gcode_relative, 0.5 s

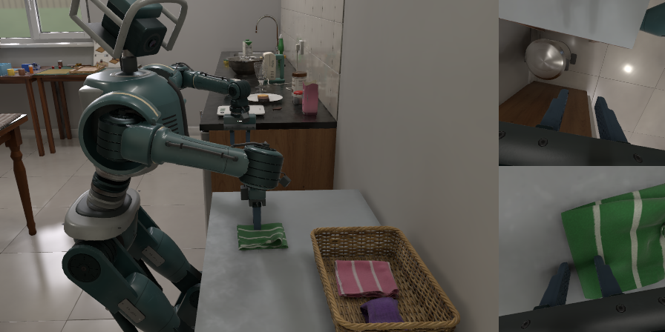R 349 7 774, 1 -8 -100, 2 -100 8, 36. L 301 349 891, 0 0 -100, -100 1 0, 40. Base. Camera 318 -1151 1395, 1 93 -36, 100 -1 -1

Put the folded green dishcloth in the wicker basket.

T1 G91 G1 X0.9 Y-9.0 Z-0.4 A-4.1 B0.1 C0.1 S12.1
